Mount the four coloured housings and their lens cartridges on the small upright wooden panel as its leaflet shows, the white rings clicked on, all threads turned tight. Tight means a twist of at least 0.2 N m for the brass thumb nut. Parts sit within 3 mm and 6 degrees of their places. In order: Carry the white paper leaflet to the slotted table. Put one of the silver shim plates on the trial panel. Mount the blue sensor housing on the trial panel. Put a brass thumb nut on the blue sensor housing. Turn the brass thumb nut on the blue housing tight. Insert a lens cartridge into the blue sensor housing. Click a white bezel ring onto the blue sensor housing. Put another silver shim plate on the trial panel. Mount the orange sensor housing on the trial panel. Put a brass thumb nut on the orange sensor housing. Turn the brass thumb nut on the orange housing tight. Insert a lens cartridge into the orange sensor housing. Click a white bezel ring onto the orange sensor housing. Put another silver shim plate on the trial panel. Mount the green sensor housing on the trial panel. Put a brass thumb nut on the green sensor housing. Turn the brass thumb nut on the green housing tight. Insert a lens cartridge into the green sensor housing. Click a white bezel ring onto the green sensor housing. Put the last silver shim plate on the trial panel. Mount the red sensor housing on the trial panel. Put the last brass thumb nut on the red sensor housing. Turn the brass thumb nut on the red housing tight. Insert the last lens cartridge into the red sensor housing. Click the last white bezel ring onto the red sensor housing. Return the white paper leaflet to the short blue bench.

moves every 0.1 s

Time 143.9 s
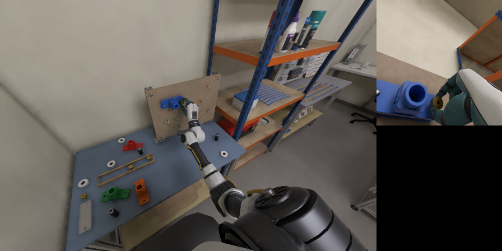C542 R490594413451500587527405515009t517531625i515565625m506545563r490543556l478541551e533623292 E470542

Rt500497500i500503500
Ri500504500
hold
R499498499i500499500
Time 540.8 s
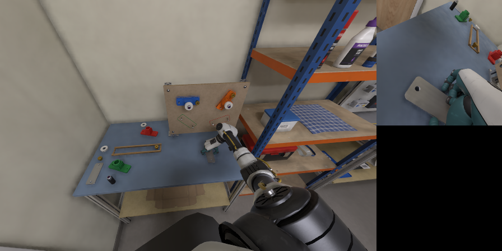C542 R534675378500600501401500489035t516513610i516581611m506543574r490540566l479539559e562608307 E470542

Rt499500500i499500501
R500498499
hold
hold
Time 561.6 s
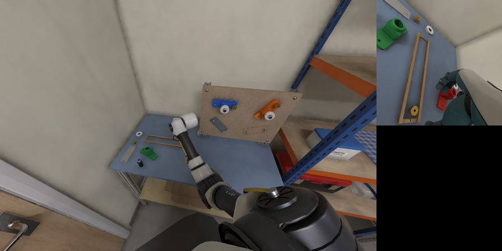C542 R485641393520595523420502560062t515508624i524585625m506585625r490540566l478539559e522619297 E470542

B500501577
B500500574
B500500569
B500501562
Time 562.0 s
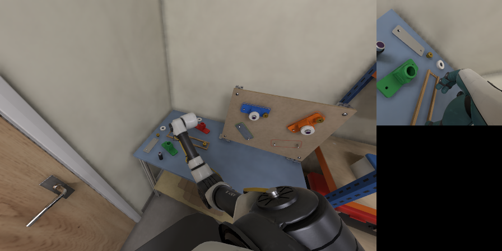C542 R485641393520595523420502560062t515508624i524585625m506585625r490540566l478539559e521619297 E470542

B500501551
B500500540
B500500527
B500500514
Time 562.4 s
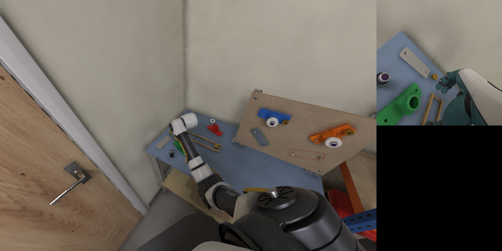C542 R486641393520595523420502560062t515508624i524585625m506585625r490540566l478539559e520619298 E470542

hold
hold
R499499499497504504500 B500500500
R499500499493508507500
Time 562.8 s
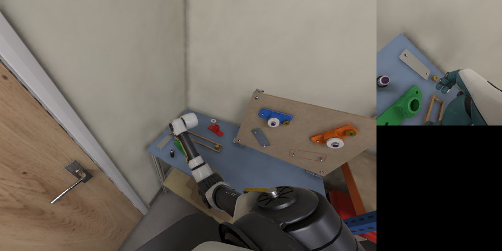C542 R485641393518596521422501562062t515508624i524585625m506585625r490540566l478539559e520619298 E470542

R499501499491511509500
R500501499491511510500
R500501499492511510500
R501502500492511510500
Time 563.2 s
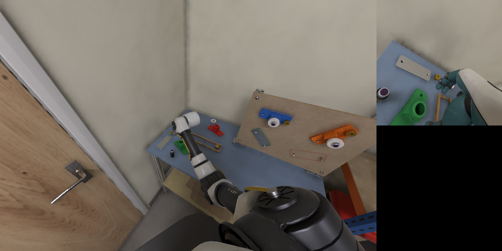C542 R485643392507600507432500573062t515508624i524585625m506585625r490540566l478539559e522618301 E470542

R502508499493510508500
R504512499495507506500
R503510498497504503500
hold
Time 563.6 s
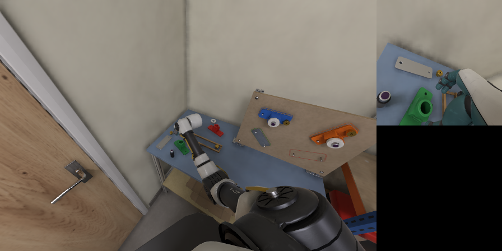C542 R486647392500600500438500579062t515508624i524585625m506585625r490540566l478539559e525618301 E470542

hold
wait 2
R499517499
R498534500
R499543499
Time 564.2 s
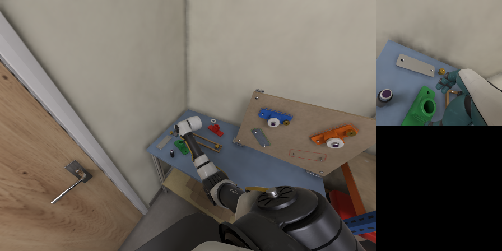C542 R486653392500600500438501579062t515508624i524585625m506585625r490540566l478539559e525619300 E470542

R499536500
R500527498
R499516498
hold
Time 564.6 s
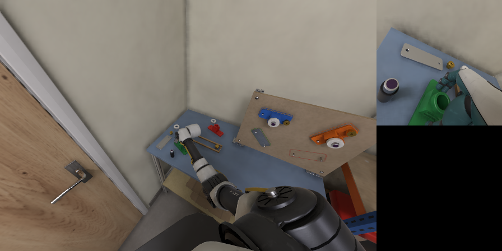C542 R485665392500600500438500579062t515508624i524585625m506585625r490540566l478539559e525619298 E470542

hold
R500498499
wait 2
Rt500505500i500495500m500495500
hold
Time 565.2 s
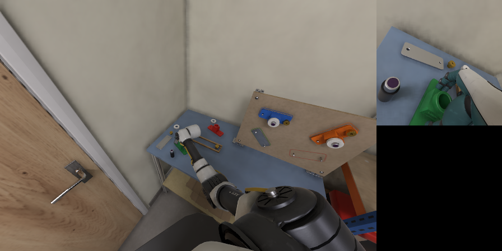C542 R485666392500600500438500579060t515509624i524584625m506584625r490540566l478539559e525619298 E470542

Ri500495500m500495500
Rt500504500i500495500m500495500
Rt500504500i500495500m500495500
Rt500504500i500495500m500495500
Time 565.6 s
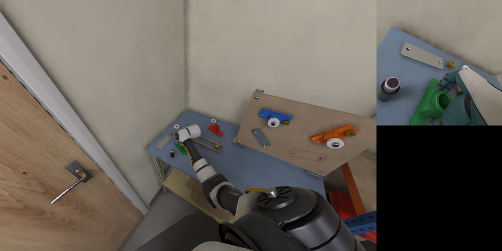C542 R485666392500600500438500579049t515514624i524578625m506578625r490540566l478539559e525619298 E470542

Rt500504500i500495500m500495500
Rt500499500i501500500m500495500
Rt500512498i499495499m500495498r500500499l501500499
Rt501526495i499489498m500490497r500500497l501500497
Rt503536490i498484497m499486495
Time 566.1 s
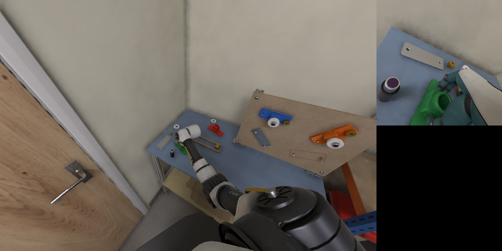C542 R485666392500600500438500579042t515517624i524574625m507574625r490540564l479539558e525619298 E470542

Rt503533490m499485495r500500497l501500497
Rt503534490i498482496m499483495r500500497l501501497
hold
Rr500500497l500500498
Rl500500498
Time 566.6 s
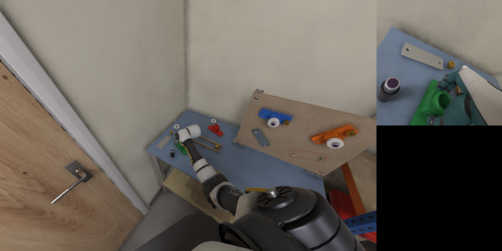C542 R485666393500600500438500579040t515519624i523574625m506574625r490540560l479540554e525620298 E470542

Rr500501497l500500498
R500497499
R500485499
R500473499r499501499l500501499
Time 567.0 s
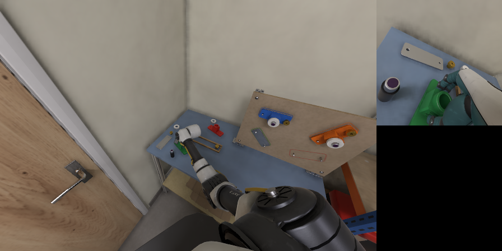C542 R486664392500600500438500579040t515519624i523574625m506573625r490541557l479540552e525619298 E470542

R505471498503497496500
R511479496505493492500
R517489493507490488500r500502499l500501499
R521492492508489486500
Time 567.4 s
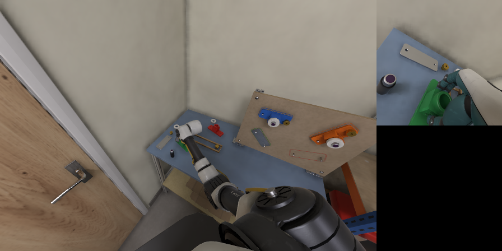C542 R490656392509599506433501574040t515519624i523574625m506573625r490542556l478541551e527620298 E470542

R525495489508489485500
R527495487508489485500
R530496485508489484500
R530496483507489484500
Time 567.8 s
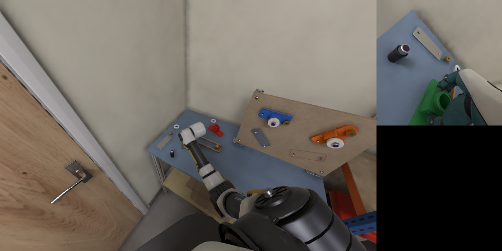C542 R501655388527594520423509563040t515519624i523574625m506573625r490543556l478542551e532624292 E470542

R531496482506489484500
R532496481506489484500
R534496481505489483500
R534496480504490483500
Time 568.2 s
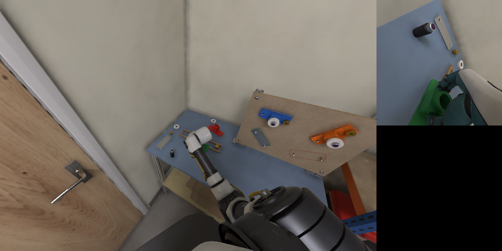C542 R514654382542584533418521553040t515519624i523574625m506573625r490543556l478542551e541626284 E470542

R533496480503490482500
R533496480503490482500
R533496480502490482500
R533496480501491482500t502533489
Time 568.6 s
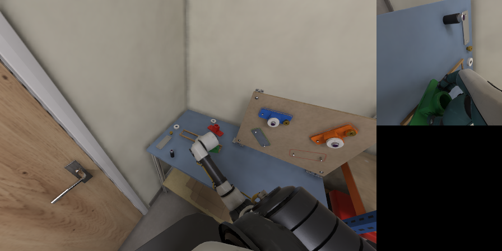C542 R528652375556571543418539542040t515519624i523574625m506574625r490543556l478542551e550627277 E470542

R532496480500491482500
R531496481500491482500
R531496481499491482500
R530497482498491481500
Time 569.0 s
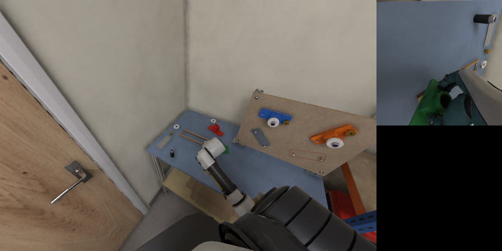C542 R541651368565557550425558533040t515519624i523574625m506574625r490543556l478542551e560626270 E470542

R529496482497490481500
R528496483497491482500
R528496483497491482500
R527497484496491482500
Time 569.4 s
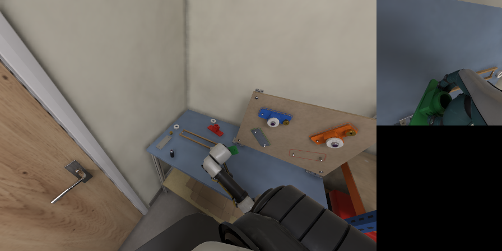C542 R553649361571542557438576521040t515519624i523574625m506574625r490543556l478542551e569623264 E470542

R526496484495491482500
R525496485495492482500
R524495486495492482500
R524496486494491482500
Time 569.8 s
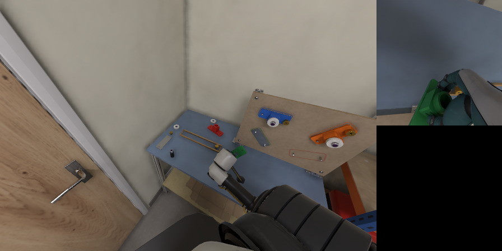C542 R563648356572529563456590509040t515519624i523574625m506574625r490543556l478542551e577619260 E470542

R523495487494491483500
R522496487493492483500
R521495488493492483500
R521495489493492482500
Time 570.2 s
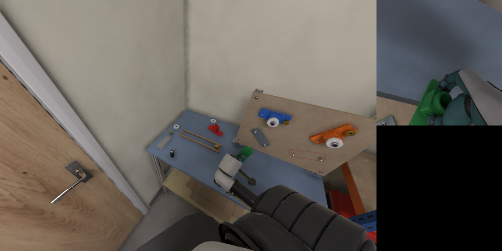C542 R572646351569518570478597497040t515519624i523574625m506574625r490543556l478542551e585613257 E470542

R520495490493492482500
R519495490492492483500
R518495491492492483500
R518495492492493483500
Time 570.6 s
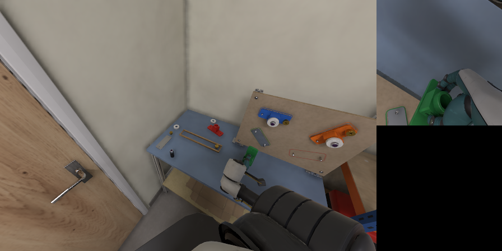C542 R580644347564510576502599485040t515519624i523574625m506574625r490543556l478542551e591608255 E470542

R517495493492493483500
R516494494491493483500
R515494495491493482500
R514493497491493482500
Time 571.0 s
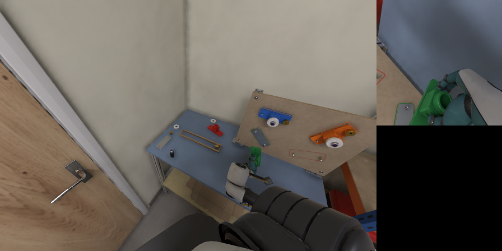C542 R587642345558505581526593475040t515519624i523574625m506574625r490543556l478542551e595604253 E470542

R512493499492494483500
R510491502491495482500
R506491507491496482500
R503490514492497483500
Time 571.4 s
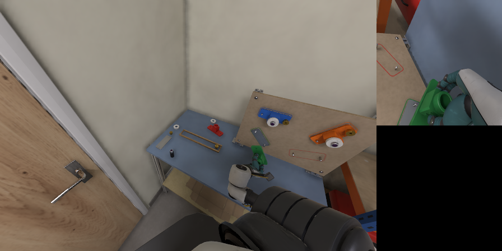C542 R591640346552502585549581467040t514519624i523574625m506574625r490543556l478542551e594604254 E470542

R502490525494499486500
R502491532496500490500
R501494524
R500496511
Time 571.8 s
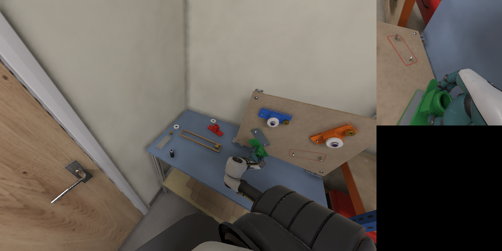C542 R593637355552500586561571463040t514519624i523574625m506574625r490543556l478542551e590609260 E470542

R499498501
hold
hold
hold
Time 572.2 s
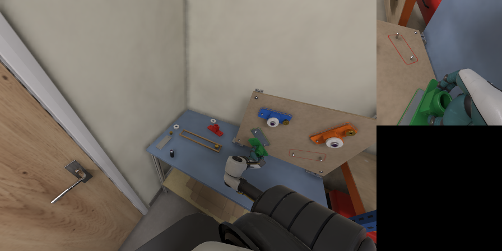C542 R593637356552500586560571463040t514519624i523574625m506574625r490543556l478542551e590609261 E470542

hold
R497500502
hold
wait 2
Rt504532491m499482494
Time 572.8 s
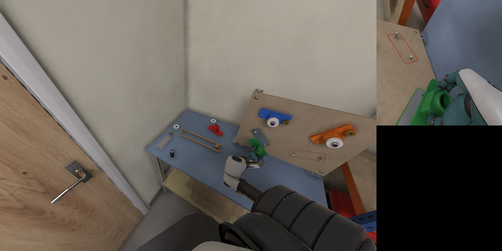C542 R592637356552500586560571463040t514519624i523574625m506574625r490543556l478542551e589610261 E470542

hold
hold
R505498510
R510497519501501500500
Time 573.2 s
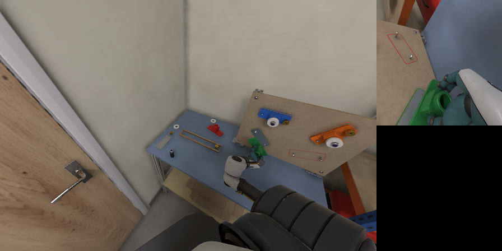C542 R593637357552500586560571463040t515519624i523574625m505573625r490543556l478542551e589609262 E470542

R514497526
R513498524501501500500
R508498515
hold
